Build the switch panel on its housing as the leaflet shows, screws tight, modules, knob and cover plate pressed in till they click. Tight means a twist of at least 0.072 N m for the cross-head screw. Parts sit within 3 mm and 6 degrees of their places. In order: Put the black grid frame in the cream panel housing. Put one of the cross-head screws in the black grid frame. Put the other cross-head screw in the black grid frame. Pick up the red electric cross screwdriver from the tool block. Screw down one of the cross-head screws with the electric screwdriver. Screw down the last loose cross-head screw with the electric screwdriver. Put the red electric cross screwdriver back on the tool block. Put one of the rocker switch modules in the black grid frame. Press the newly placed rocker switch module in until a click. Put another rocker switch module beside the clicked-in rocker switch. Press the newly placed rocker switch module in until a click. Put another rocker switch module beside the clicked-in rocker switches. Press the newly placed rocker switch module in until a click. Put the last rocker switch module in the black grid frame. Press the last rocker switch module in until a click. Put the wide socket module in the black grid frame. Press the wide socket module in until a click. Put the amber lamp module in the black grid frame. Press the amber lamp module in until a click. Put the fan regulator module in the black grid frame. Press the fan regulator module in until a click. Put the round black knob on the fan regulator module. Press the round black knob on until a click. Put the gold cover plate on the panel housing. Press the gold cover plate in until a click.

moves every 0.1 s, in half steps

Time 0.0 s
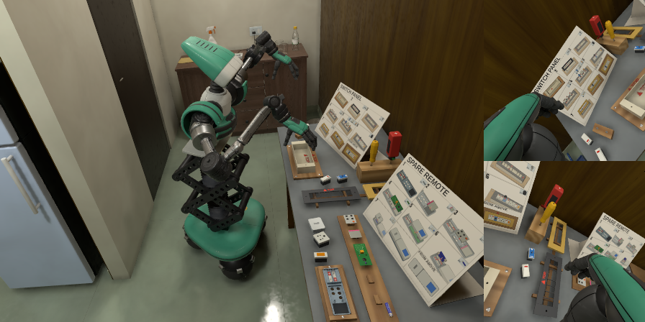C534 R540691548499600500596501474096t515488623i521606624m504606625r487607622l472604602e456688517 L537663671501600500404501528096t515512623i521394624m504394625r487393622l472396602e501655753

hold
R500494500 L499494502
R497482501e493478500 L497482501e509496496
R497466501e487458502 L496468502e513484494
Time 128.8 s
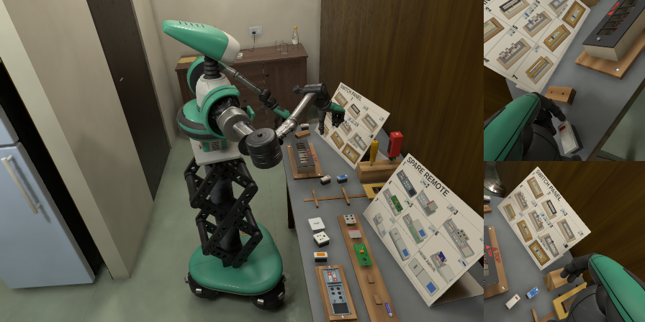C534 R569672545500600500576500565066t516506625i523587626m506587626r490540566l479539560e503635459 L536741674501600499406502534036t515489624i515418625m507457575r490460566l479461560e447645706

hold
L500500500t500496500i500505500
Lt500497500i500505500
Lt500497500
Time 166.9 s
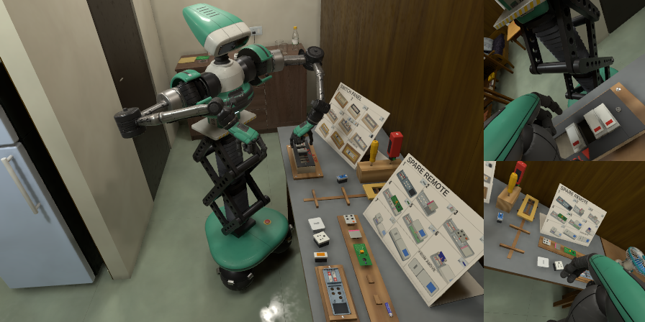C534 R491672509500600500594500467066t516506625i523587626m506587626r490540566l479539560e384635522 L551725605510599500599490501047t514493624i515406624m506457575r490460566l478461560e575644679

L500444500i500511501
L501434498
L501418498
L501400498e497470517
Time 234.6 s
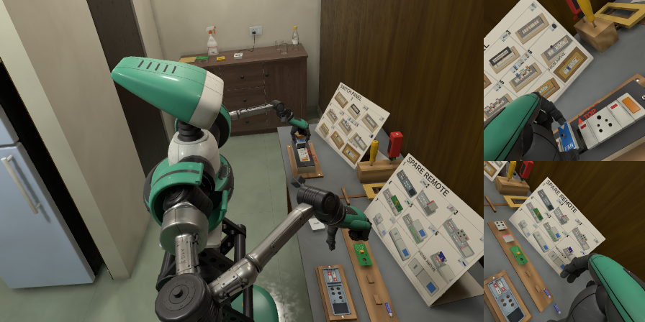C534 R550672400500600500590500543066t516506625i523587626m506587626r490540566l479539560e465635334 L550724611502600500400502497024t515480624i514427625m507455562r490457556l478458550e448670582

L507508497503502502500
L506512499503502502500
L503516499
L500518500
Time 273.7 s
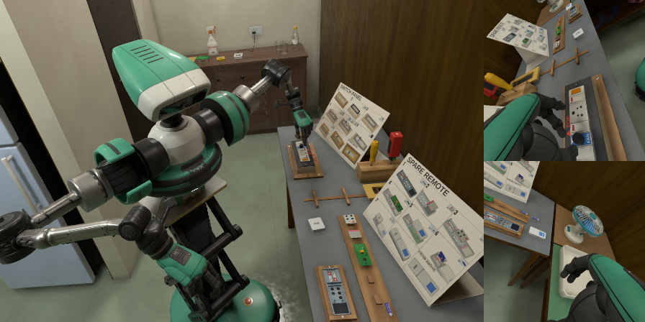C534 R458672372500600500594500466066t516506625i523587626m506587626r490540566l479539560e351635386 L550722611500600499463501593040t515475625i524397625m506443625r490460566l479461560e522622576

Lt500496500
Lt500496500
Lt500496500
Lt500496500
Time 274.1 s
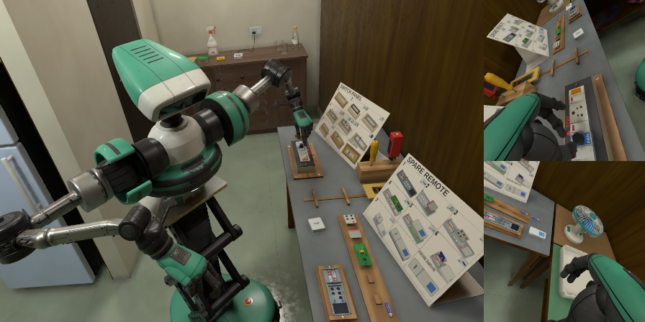C534 R458672372500600500594500466066t516506625i523587626m506587626r490540566l479539560e351635386 L550722611500600499463501593035t515470625i524397625m506443625r490460566l479461560e522622576

hold
Lt500497500
Lt499497500
Lt499497500
Lt500496500
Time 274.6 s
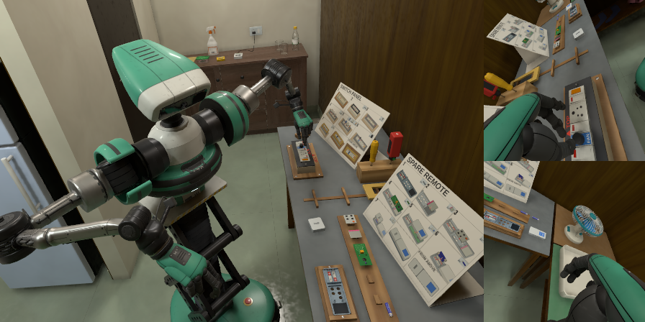C534 R458672372500600500594500466066t516506625i523587626m506587626r490540566l479539560e351635386 L550722611500600499463501593031t515466625i524397625m506443625r490460566l479461560e522622576

Lt500499499i500501500m500502499
Lt501493497i500505501m500505498r500500498l500500498
Lt500499500i500503500m501500500r499500500l501500500
Li500504500m500498501r500500501
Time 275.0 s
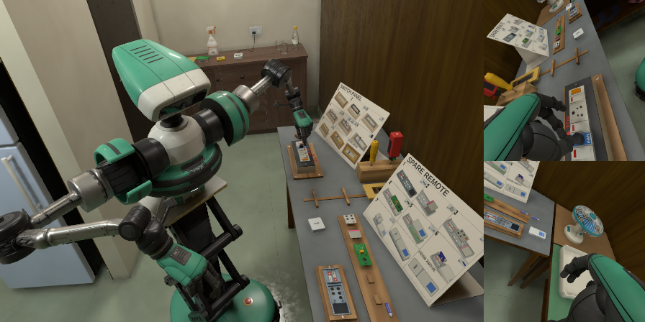C534 R458672372500600500594500466066t516506625i523587626m506587626r490540566l479539560e351635386 L550722611500600499463501593022t516461623i524401626m506446624r490460565l479461559e522622576

Li500503499r500500501l500500501
Li500504500
Li500504500
Li500505500
Li500505500
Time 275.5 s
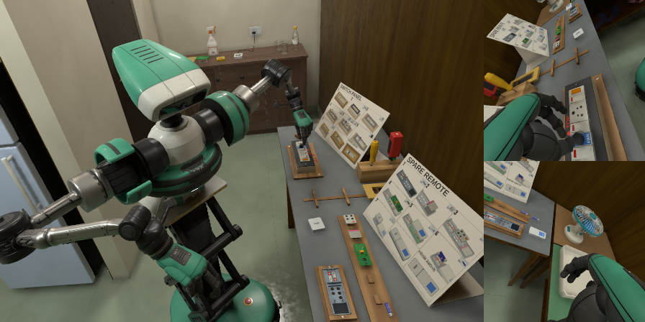C534 R458672372500600500594500466066t516506625i523587626m506587626r490540566l479539560e351635386 L550722611500600499463501593022t515463624i523407625m506444625r490460566l478461560e522622576

L500500500i500505500
L500502500i500505500
L500504500i500505500
L500504500i500505500
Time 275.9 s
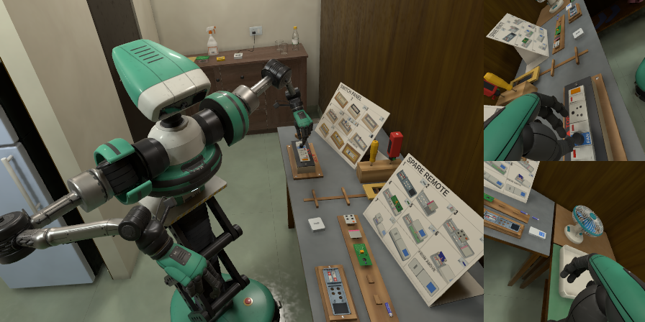C534 R458672372500600500594500466066t516506625i523587626m506587626r490540566l479539560e351635386 L550723611499600499463501593019t515463624i523414625m506444625r490460566l478461560e522623576

L500504500i500505500
L500504500i500505500
L500504500i500505500
L500504500i500505500
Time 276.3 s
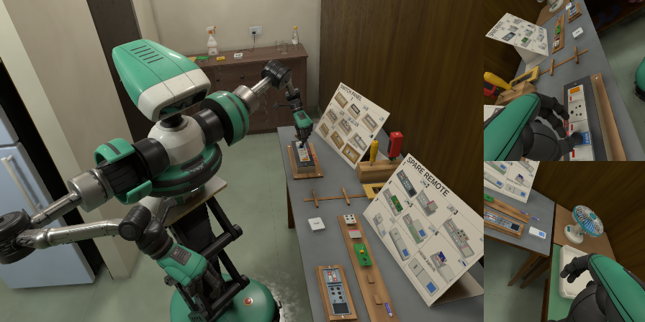C534 R458672372500600500594500466066t516506625i523587626m506587626r490540566l479539560e351635386 L550724611500600499463501593016t515463624i523420625m506444625r490460566l478461560e522623576

L500504500i500505500
L500504500i500505500
L500504500i500505500
L500504500i500505500
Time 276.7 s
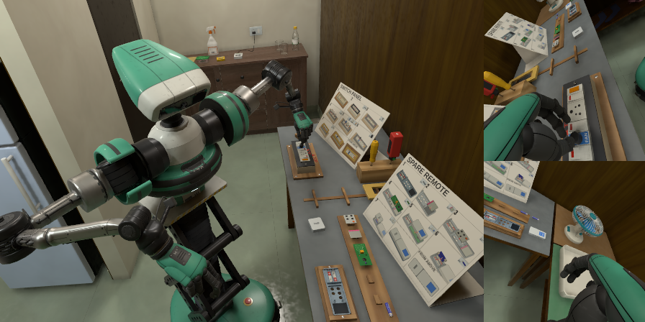C534 R458672372500600500594500466066t516506625i523587626m506587626r490540566l479539560e351635386 L551724611500600499463501593012t515462624i523427625m506444625r490460566l478461560e522624576

L500504500i500505500
L500504500i500505500
L500504500i500505500
L500504500i500505500
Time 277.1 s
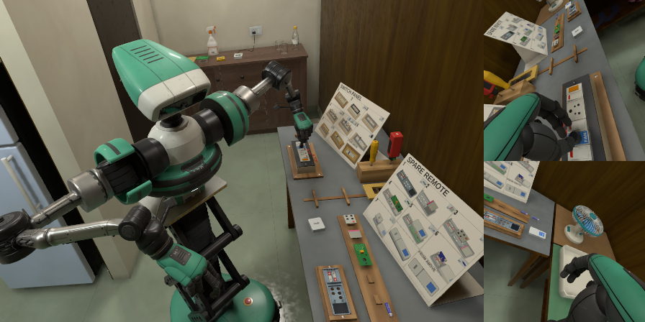C534 R458672372500600500594500466066t516506625i523587626m506587626r490540566l479539560e351635386 L551725611500600499463501593009t515462624i523433625m506444625r490460566l478461560e522625576

L500504500i500505500
Li500505500
Li500505500
Li500505500
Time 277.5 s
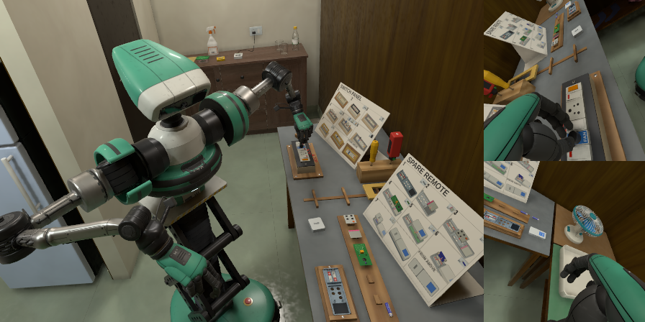C534 R458672372500600500594500466066t516506625i523587626m506587626r490540566l479539560e351635386 L551726611500600499463501593006t515462624i523440626m506444625r490460566l478461560e522625576

Lt500495499i500502499m500502499r500500499
Lt499500500i500503500m501500500r500500499
L500500500t500501500m500499500r500501500
L497504501m500499500r500500501
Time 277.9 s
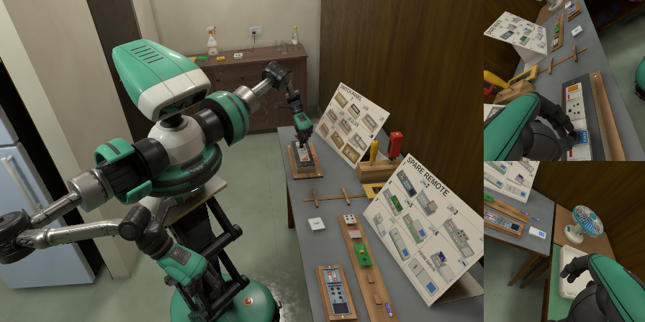C534 R458672372500600500594500466066t516506625i523587626m506587626r490540566l479539560e351635386 L551726611500600499463501593003t515461624i523443626m507444625r490460566l478461560e522625576

L497508501498500499500
L498510499
L498510499
L500510500
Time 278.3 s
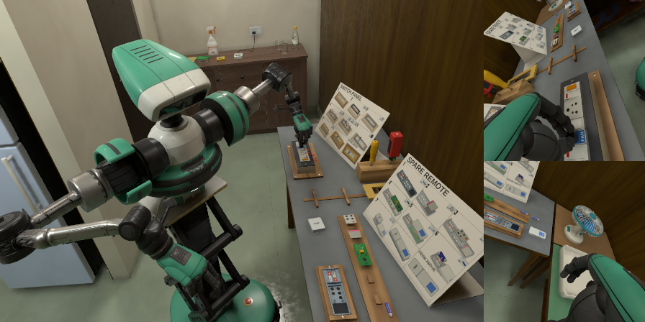C534 R458672372500600500594500466066t516506625i523587626m506587626r490540566l479539560e351635386 L550728611500600498463501593003t515462624i523444626m506444625r490460567l478461560e522627577

L500512500
L500516500m500499501
L499520502
L499524502m500498503
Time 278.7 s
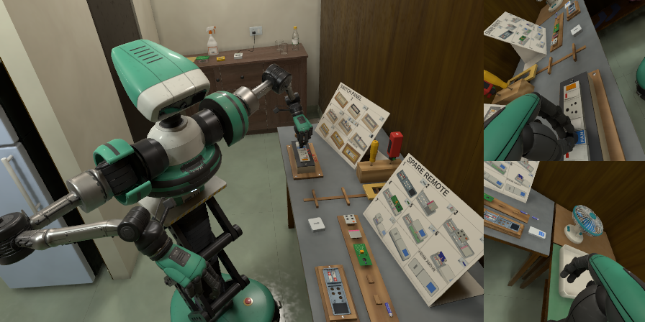C534 R458672371500600500594500466066t516506625i523587626m506587626r490540566l479539560e351635386 L550729610501600499463502593003t515463624i523445625m506446623r490460567l478461560e522628577

L498526503i501499500m500497503
L498526503m500497504
Lm500496505
Li500499500m500495505
hold
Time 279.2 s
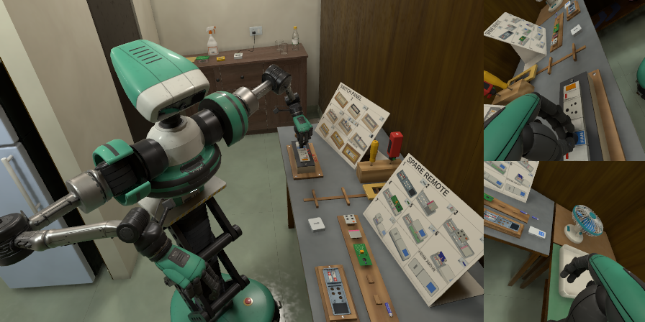C534 R457672371500600500594500466066t516506625i523587626m506587626r490540566l479539560e351635386 L550729610501600499463502593003t515463624i524444625m506447623r490460567l478461560e522629577

L500524504501500503500t500502500i500496500m501490506
L498512503t501509500i500491500m501482506
L498498503t501517500i500486500m501473505
L499484502t500520500i500484500m500468504
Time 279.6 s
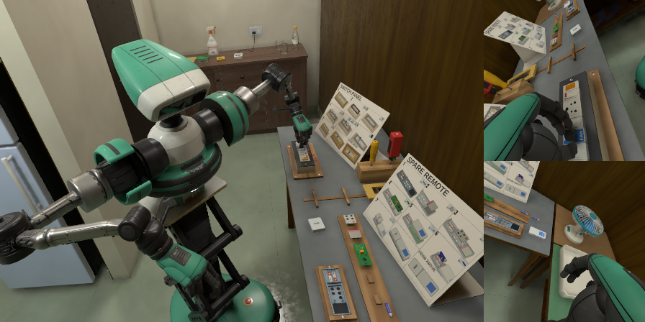C534 R458672372500600500594500466066t516506625i523587626m506587626r490540566l479539560e351635386 L550728611501600499463501593030t516476624i524432625m507430627r490460567l478461560e522627577

L501472498t500513500i500488500m500466501
L499458497t499505500m500494498
L499448497m500508498
L503436492m500511499
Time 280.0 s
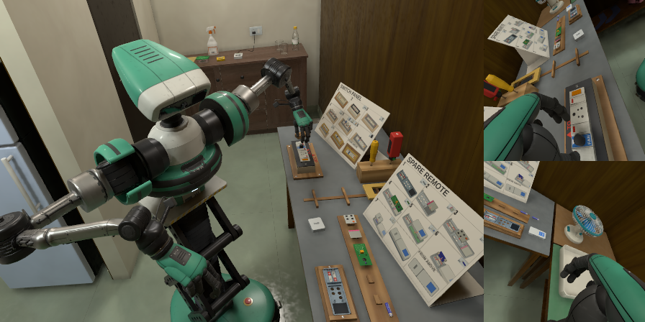C534 R458672372500600500594500466066t516506625i523587626m506587626r490540566l479539560e351635386 L550719610500600499463501593048t515484624i524423625m506419626r490460567l478461560e522621576

L509422485502502501500m500506500
L524412465505504503500
L533408450507506504500m500501500
L532422449506506501500
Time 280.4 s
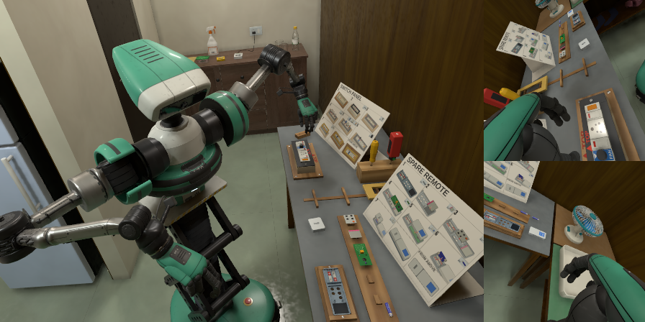C534 R458672372500600500594500466066t516506625i523587626m506587626r490540566l479539560e351635386 L555702603499600503466497594047t515484624i524423625m506422626r490460567l478461560e520605569

L524442461503504502500
L513470480502502501500
hold
hold
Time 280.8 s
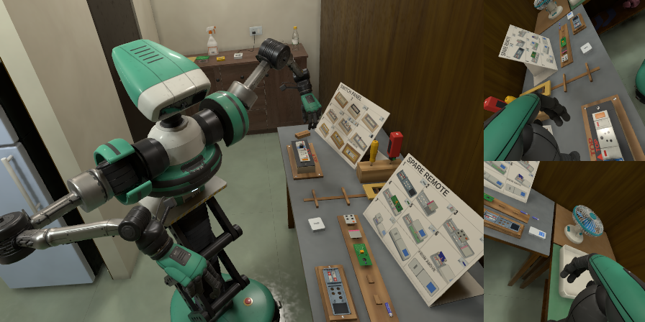C534 R458672372500600500594500466066t516506625i523587626m506587626r490540566l479539560e351635386 L557696599498600505467495594046t515484624i524423625m506422625r490460567l478461560e520599564

hold
hold
hold
B500500503
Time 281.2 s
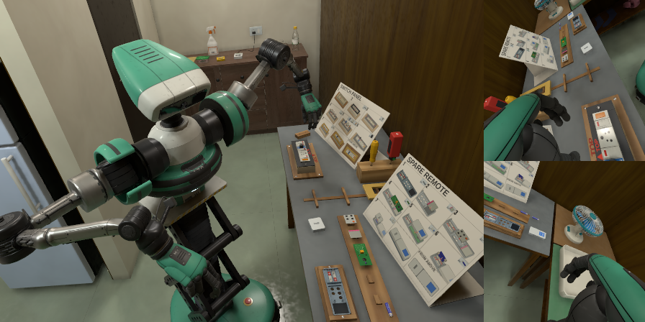C534 R458672372500600500594500466066t516506625i523587626m506587626r490540566l479539560e351635386 L557696599498600505467495594046t515484624i524423625m506422625r490460567l478461560e520599564

B501501510
B502503522
B503506534
B504508545
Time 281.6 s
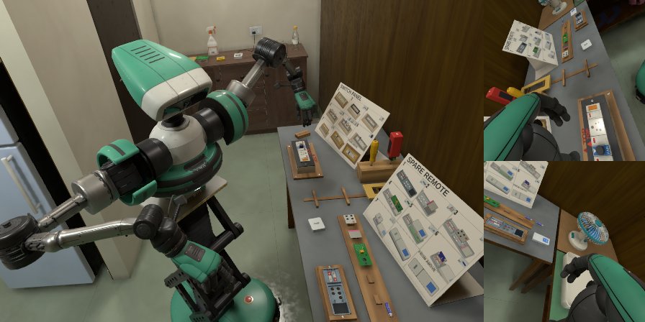C534 R468672374500600500596500473066t516506625i523587626m506587626r490540566l479539560e359635382 L551696609498600505460495592046t515484624i524423625m506422625r490460567l478461560e517599569

B505509555
L502500501 B506510564
B506511572
B506512577
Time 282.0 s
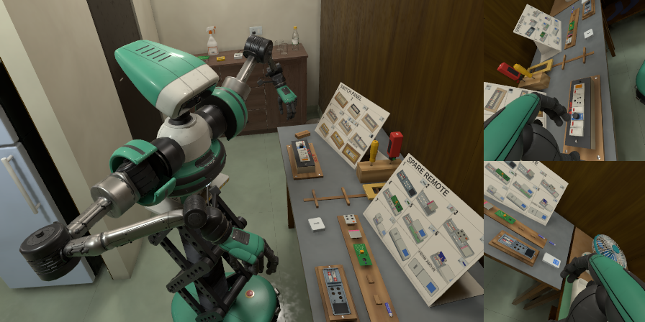C534 R494672385500600500600500491066t516506625i523587626m506587626r490540566l479539560e383635373 L531696631497600504444495583046t515484624i524423625m506422625r490460567l478461560e506599585

B506513581
B507513583
B507513583
B506513581
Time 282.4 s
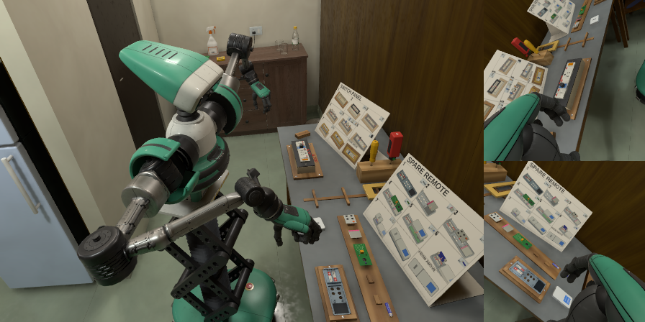C534 R521672405500600500599500514066t516506625i523587626m506587626r490540566l479539560e416635367 L501696653496600503426495567046t515484624i524423625m506422625r490460567l478461560e487599602

B506513577
B506511572
B506510564
B504509556
